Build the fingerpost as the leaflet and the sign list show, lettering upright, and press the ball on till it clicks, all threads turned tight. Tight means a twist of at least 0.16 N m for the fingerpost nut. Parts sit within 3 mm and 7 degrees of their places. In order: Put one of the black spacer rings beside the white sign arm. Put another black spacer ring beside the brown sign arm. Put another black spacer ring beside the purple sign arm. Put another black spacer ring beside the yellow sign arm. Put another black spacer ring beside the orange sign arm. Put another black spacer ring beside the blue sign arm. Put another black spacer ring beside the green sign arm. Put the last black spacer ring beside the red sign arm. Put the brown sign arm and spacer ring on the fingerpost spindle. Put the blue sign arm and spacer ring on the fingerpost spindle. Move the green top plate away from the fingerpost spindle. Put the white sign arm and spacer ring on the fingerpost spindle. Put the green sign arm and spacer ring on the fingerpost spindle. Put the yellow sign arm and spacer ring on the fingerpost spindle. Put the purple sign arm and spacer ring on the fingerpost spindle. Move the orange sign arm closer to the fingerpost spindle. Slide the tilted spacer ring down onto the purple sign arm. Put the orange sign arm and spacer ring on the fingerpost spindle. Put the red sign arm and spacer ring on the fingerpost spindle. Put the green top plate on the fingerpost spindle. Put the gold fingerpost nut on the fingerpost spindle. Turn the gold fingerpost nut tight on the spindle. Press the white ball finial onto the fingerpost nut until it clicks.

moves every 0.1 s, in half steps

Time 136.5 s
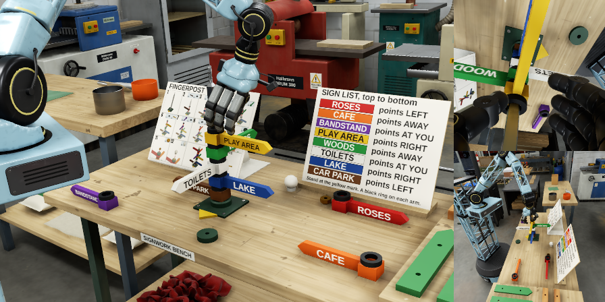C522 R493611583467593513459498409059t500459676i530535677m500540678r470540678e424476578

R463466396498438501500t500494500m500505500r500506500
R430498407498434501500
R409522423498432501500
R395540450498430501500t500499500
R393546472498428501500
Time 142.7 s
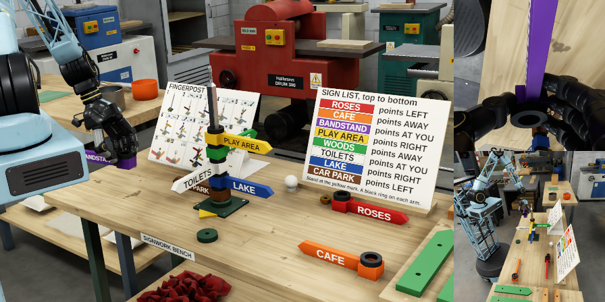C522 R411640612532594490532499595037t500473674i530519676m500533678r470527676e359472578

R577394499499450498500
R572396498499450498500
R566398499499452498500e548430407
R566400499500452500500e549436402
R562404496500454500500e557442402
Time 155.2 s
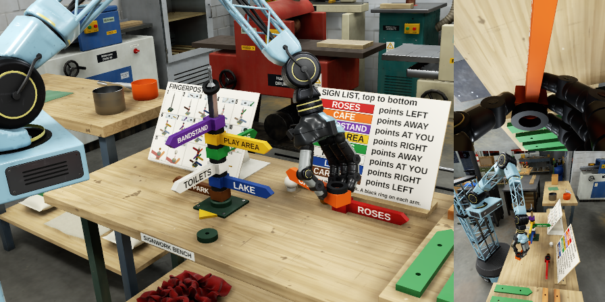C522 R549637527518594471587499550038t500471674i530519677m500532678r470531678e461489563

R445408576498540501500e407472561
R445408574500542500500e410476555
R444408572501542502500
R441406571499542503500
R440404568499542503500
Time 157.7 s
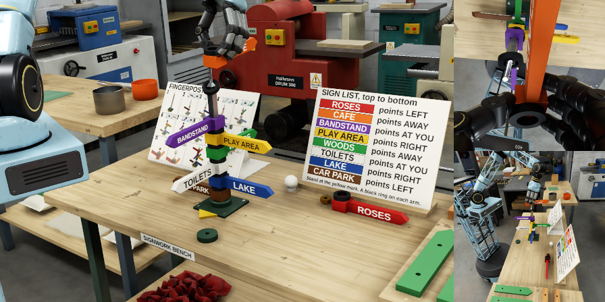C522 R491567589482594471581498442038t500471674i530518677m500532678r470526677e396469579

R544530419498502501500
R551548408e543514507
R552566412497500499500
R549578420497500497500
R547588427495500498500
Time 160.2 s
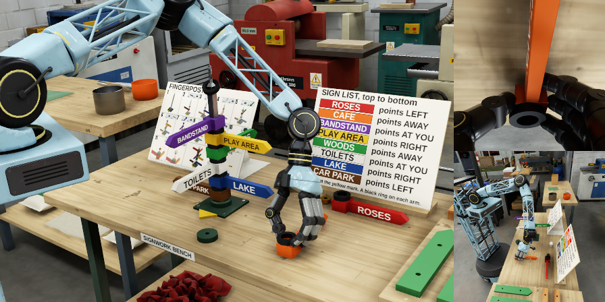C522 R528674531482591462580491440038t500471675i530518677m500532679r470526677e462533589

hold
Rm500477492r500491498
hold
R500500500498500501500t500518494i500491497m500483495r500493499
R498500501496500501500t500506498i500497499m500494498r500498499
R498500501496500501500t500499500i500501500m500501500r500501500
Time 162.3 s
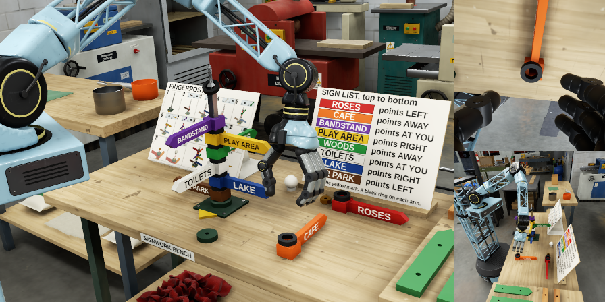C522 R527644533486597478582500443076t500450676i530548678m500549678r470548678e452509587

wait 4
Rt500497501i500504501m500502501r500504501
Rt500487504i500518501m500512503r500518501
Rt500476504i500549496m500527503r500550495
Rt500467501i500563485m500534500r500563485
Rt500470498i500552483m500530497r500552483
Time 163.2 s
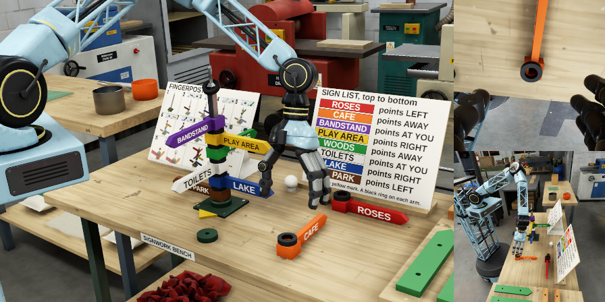C522 R527644533486597478582500443119t500430680i530590677m500572682r470591676e452509586

Ri500531484r500531484
Rt500489498i500516488m500508498r500516488
Rt500493498
Rt500496498
R494484502t500502499m500497500
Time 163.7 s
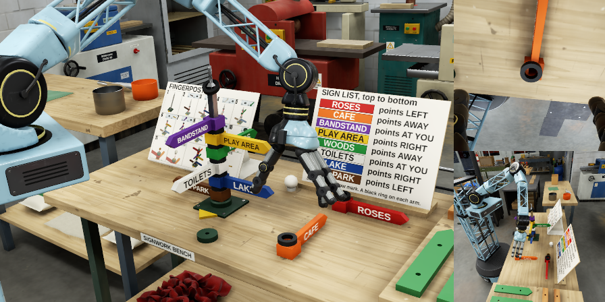C522 R527644533486597478582500443153t500408677i530621661m500590678r470621660e452509586

R490456508502498499500t500506499m500493500
R477428524504496499500t500509500m500490500
R462410542506494498500t500510499m500490499e427426500
R450404555507492495500t500510499m500490499e406418501
R440406563509492495500t500508499m500489499e397416494
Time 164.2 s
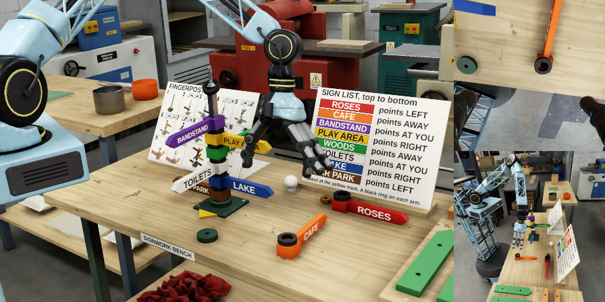C522 R520626541489598482585500447133t500420676i530621661m500577678r470622660e438493586

R439408566509490496500t500507500m500489500e397414483
R443406564509490496500t500506500m500489500e398416474
R448406567511488496500t500507500m500489500e402420467
R450408572513488495500t500507500m500488500e404428461
R451414579513488495500t500508500m500488501
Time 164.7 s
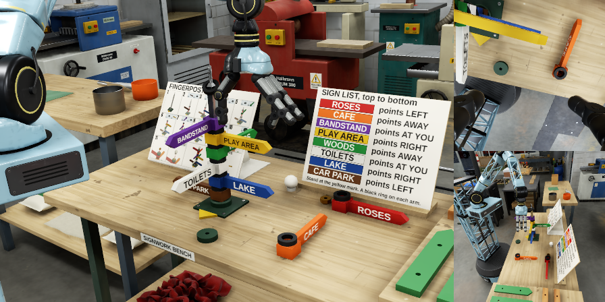C522 R505602558496600491590499456107t500430676i530621661m500560678r470622660e410471578

R449420586511490496500t500508500m500489501
R448426588511490496500t500509500m500495500
R447432593512490498500t500509500m500495500e424462463
R444442596512490498500t500509500e430472469
R444454600510490498500t500510500m500498500e439480474
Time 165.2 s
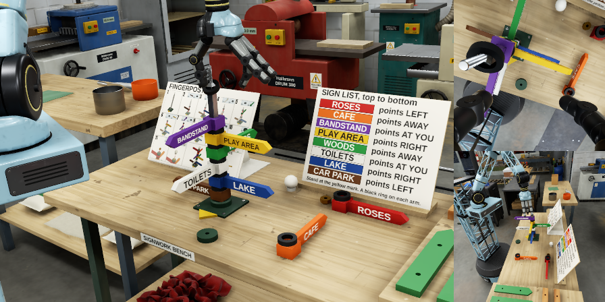C522 R491583582501600502593499464086t500441676i530621661m500550678r470622660e389459567

R450480587508492499500t500500499m500496500e456490487
R467516560506494500500t500508499i500501499m500481497r500500499
R483530534t500501500i500504496m500500499r500503497
R494520513t500505500m500504500
R499504503502500499500r500505496
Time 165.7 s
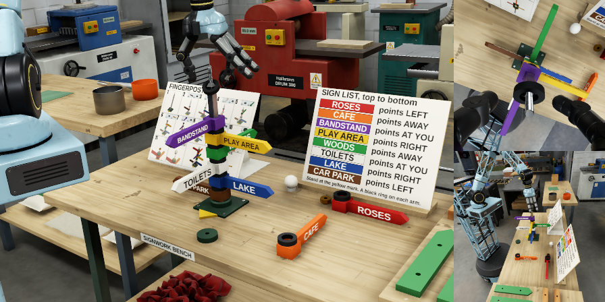C522 R482584596502600506595500468073t500447676i530620661m500544677r470620661e383459567

Rr500505496
Rr500505496
R502506499t500503500m500496500r500502498
R503518497t500506500m500492500
R503526497t500509500m500489500
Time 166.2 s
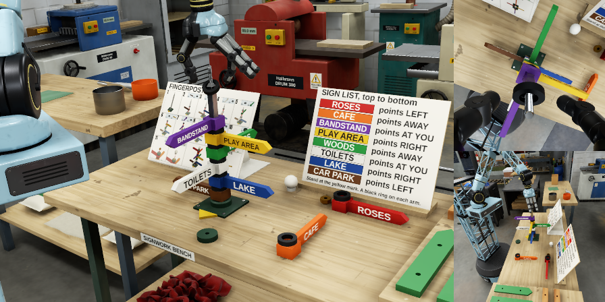C522 R483585596502600506595500468071t500451676i530620661m500545678r470624657e383459567

R504528499t500512500m500488500
R501522497t500512500m500489500
R499514498t500511500m500495500
R500506500t500505500m500496500
R500502500t500501500
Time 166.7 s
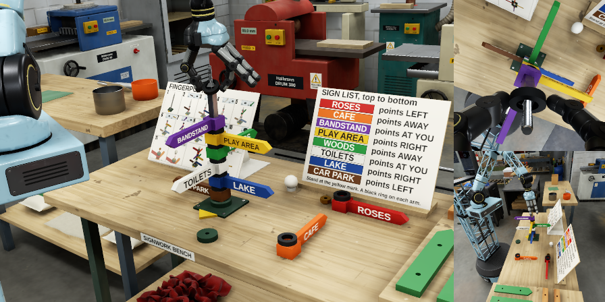C522 R483590596502600506595500468045t500464676i530620661m500533678r470625657e385461569

Rt500503499i500503497m500493498r500498502
Rt500507498i500499500m500487497r500493506
Rt500510498i500495504m500485496
Rt500507499i500494505m500491498r500493506
Rt500507499i500495504m500491498r500492506
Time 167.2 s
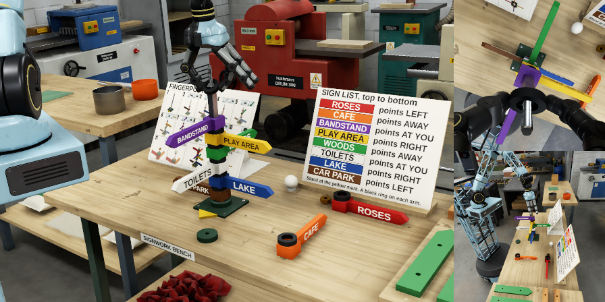C522 R483590596502600506595500468040t500465676i530613667m500528677r470618662e385461569

Rt500506499i500496502m500492498r500492506
Rt500505499i500497502m500494499r500492506
Rt500504499i500499500m500495499r500493504
R501500502496500501500t500503499i500505497m500496499r500497502
R501498502491500504500i500507495m500497499r500502498
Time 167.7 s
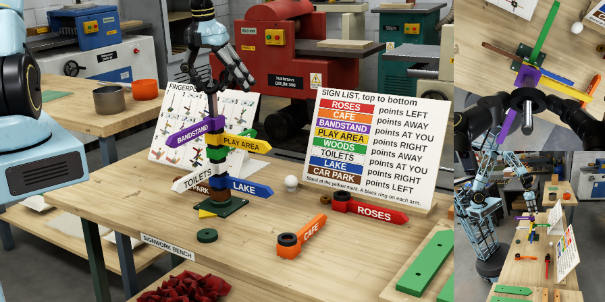C522 R483590596502600506595500468041t500465676i530606672m500529678r470607670e385461570

R501498504483500506500t500502500i500509493r500501499
R502496506476500509500i500508494r500502498e496546557
R503498507469500509500t500503500m500495499r500499500
R501500508466500511500t500504499i500506496m500494499r500498501
R503500507464500513500i500504497r500497502
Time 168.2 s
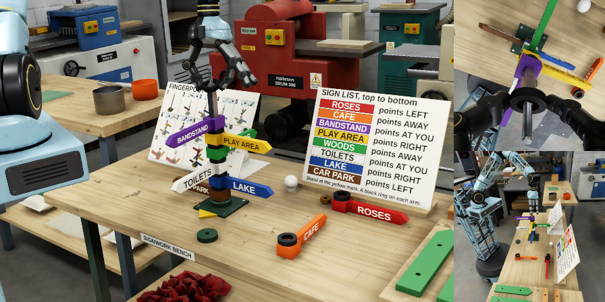C522 R483590597495598483595499468041t500465676i530611668m500529678r470608669e385473583

R503500507466500513500m500495499
R503502507468500512500t500503499i500502498m500496499r500500501
R500502506470500511500i500501499m500497499r500503498
R502502506476500509500t500502500r500505497
R501502504481500507500i500499500r500505496
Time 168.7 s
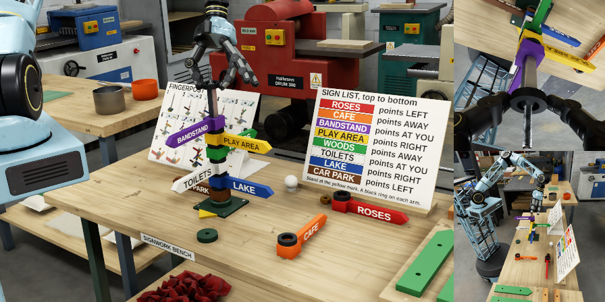C522 R484589598486589457595500468041t500465676i530614665m500530678r470609669e390488596

R500500500489500504500m500495499
R500500500t500503499i500498501r500501499
Ri500498502r500499501
Rm500496499
Ri500499501r500499500
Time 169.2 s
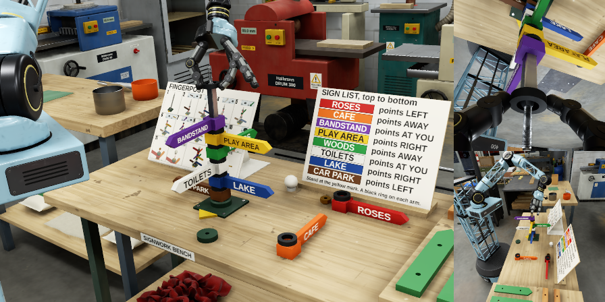C522 R484590598484587453595500468041t500465676i530612667m500530678r470612667e391490598

R500508500500502500500t500505499m500492498r500500499
R500522500500508500500t500509498i500499501m500486496r500497501
R500540500500514500500t500512497i500495503m500481494r500494504e513528518
R502556499500520500500i500493504e519538523
R501564497500522500500i500495503m500483495r500493504e526540522
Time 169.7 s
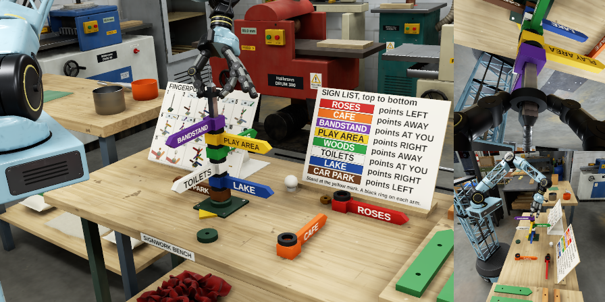C522 R484597598480587454592500460039t500466675i530607670m500529678r470607670e394496601

R501564497500522500500t500510498i500494504m500484496r500492505e527538520
R501554497502518499500t500509498i500493504m500485496r500491504e523532515
R500540500502514499500i500495503r500493504
R500524500502508499500t500508498i500498501m500486496r500495502
Ri500498501m500487496
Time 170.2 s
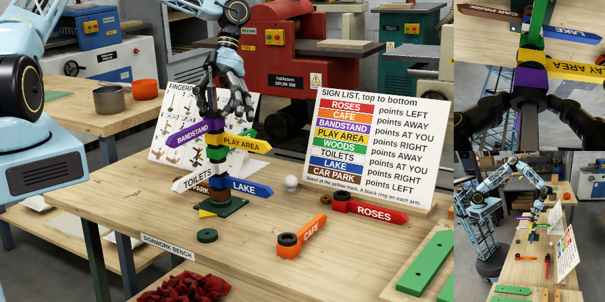C522 R484610598473586457585500447039t500466675i530600674m500529678r470596676e399503605

R500502500
Rt500507499m500489497
hold
R500500500498500501500t500503499m500494498
R500498500496500501500t500500499i500501500m500499500
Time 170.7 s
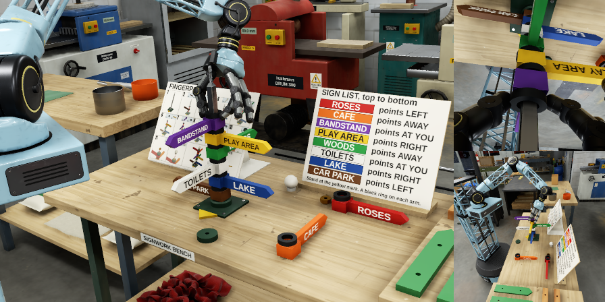C522 R484610598473586458585500447040t500466676i530599675m500529678r470595676e399503605

Rt500499500m500501500
R500500500499500503500
Rt500499500i500499500m500501500
Rt500499500
R504490505t500495500i500501499m500505500r500502499
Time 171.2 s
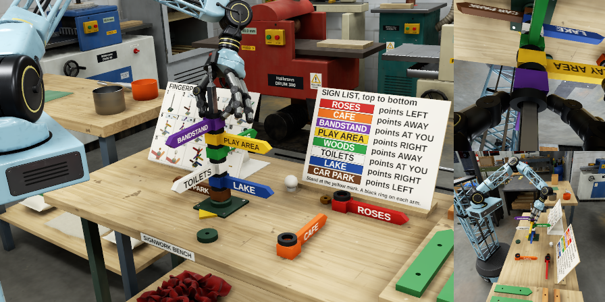C522 R484610598472585456585500447044t500464676i530599675m500531678r470595676e400504605

R509472514t500492500i500514492m500510500r500514492
R512454519t500489500i500516490m500512500r500520489
R507440519501500497500t500487500i500514491m500513500r500518489
R500448504503500497500t500488500i500507495m500512500r500513491
R490476478t500492500i500507495r500511491e484478491
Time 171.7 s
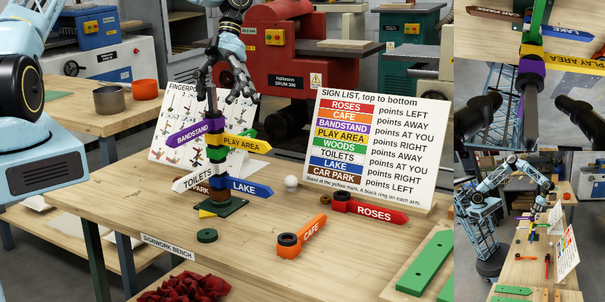C522 R485599602474586457585499447072t500451676i530613667m500546678r470615664e399499602

R487500471t500496500i500505496r500508494e486490497
Ri500505496e493496498
R499500496500500500500i500505496r500503498
Rr500502498
Ri500505495
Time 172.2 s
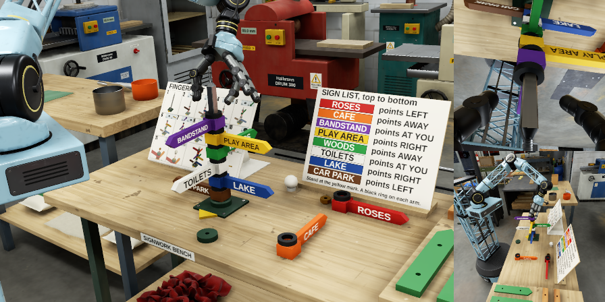C522 R484599598473587458585500447080t500448676i530620661m500550678r470624658e397497601

Rt500498501i500502498m500502500r500499501
Rt500488503i500494504m500512502r500491507
Rt500477504i500483511m500526502r500479515
Rt500466501i500481512m500530501r500471518
Rt500469498i500480510m500528498r500474515
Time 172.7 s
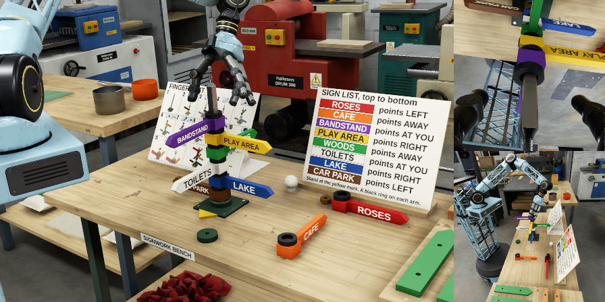C522 R484599598473587458585500447122t500428680i530602674m500573681r470607670e398497601

Rt500481496i500489504m500517497
Rt500490497m500509498
Rt500496498i500499499
Rr500499500
R498486494t500503500i500496500m500496500r500496500
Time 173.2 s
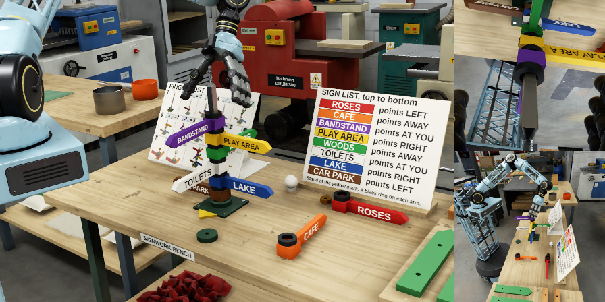C522 R484599598473587458585500447153t500408676i530591678m500590678r470590678e398497601

R496458484502500499500t500506500i500493500m500492500r500493500
R491434460506504498500t500509500i500490500m500490500r500491500e478450470
R488424428509508495500t500510500i500490500m500490500r500490500
R493444402510512492500t500510500i500490500m500490500r500490500
R506480386510516492500t500508500i500489500m500489500r500489500
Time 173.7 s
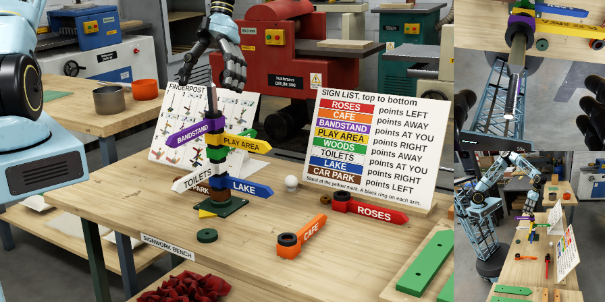C522 R482585584475590464582500442134t500420677i530577678m500576679r470577679e392483592

R526522388510518492500t500507499i500489499m500489499r500490499e525474476
R542558403512518491500t500506499i500489500m500489500r500490500e547498493
R551580419513518489500t500506499i500489500m500489500r500490500e563514502
R554590428512520487500t500507499i500489500m500489500r500489500e572522505
R556594434511520485500t500508500i500495500m500495500r500490500e577528505
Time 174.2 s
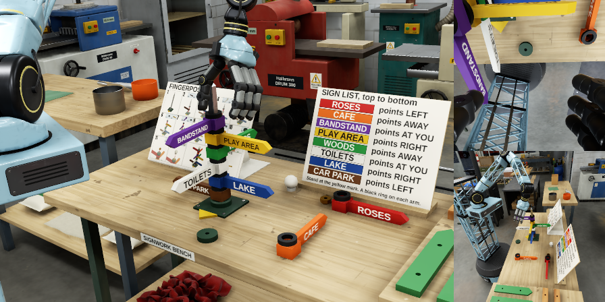C522 R492600560477595479570501429108t500429676i530561678m500560678r470562678e406482589

R556596440511520483500t500509500i500495500m500495500r500496500e580530502
R556600445511520483500t500510500i500496500r500497500e583534499
R556600445513520482500t500501500i500499500m500499500r500499500e586536495
R555602443511520483500t500506500i500495500m500495500r500494500e589538492
R553602443510520481500t500500499i500499500m500499500r500499500e589540486
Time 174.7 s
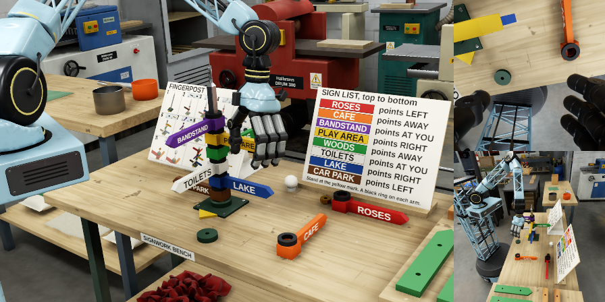C522 R507626546487599492556501417095t500437676i530556678m500555678r470555678e429492589

R551602442508520482500t500504500e591544481
R549602443509518484500t500504500i500499500m500499500r500499500e592548478
R549602443507516485500t500512500i500494500m500495500r500495500
R546602442506516487500t500503500i500501500m500501500r500501500
R538592449503512490500r500502500e580558474
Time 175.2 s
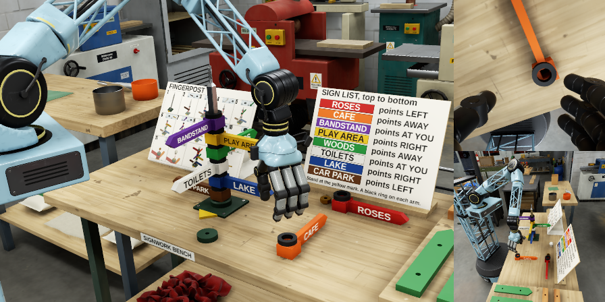C522 R521653531498600499542500409083t500446676i530551678m500552678r470552678e454505583

R529578463e560556484
R516552481501502497500e537540490
R508524493e517516494
hold
hold
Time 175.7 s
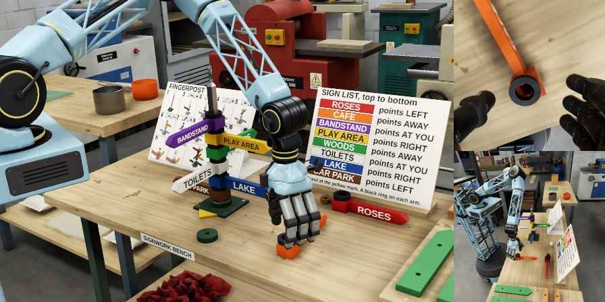C522 R525664525499600500539500408088t500443676i530555678m500555678r470555678e464514580

hold
hold
R500508500t500502500i500498500m500498500r500499500
R499518498t500505500i500494500m500495500r500495500
R501522497t500509500i500491500m500491500r500492500
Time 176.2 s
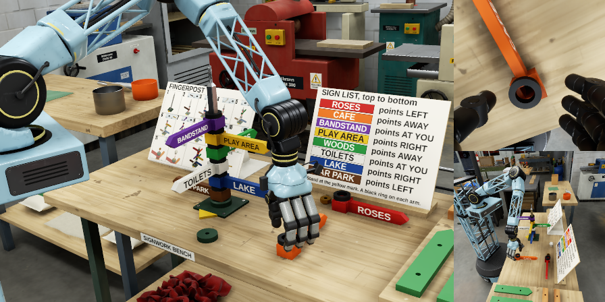C522 R525667525500600500539500408083t500446676i530552678m500552678r470552678e464515580

R502518499t500511500i500489500m500489500r500489500
R500514500t500512500i500489500m500488500r500488500
Rt500512500i500488500m500488500r500488500
R500504500t500501500i500499500m500499500r500499500
Rt500508498i500496499m500496499r500496499
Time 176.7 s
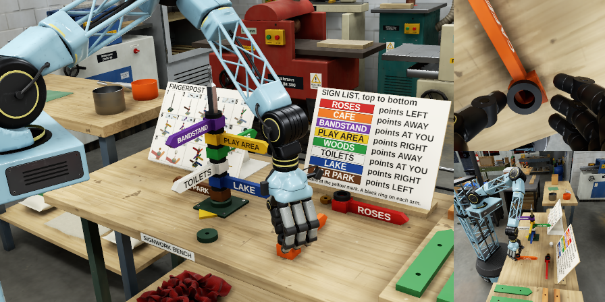C522 R525669525500600500539500408058t500458676i530539678m500539678r470540678e466517579

Rt500501500i500499500m500498500r500498500
Rt500505500i500495500m500495500r500495500
Rt500503500m500496500r500496500
Rt500508499i500497500m500496499r500496499
Rt500518496i500492498m500491498r500491498
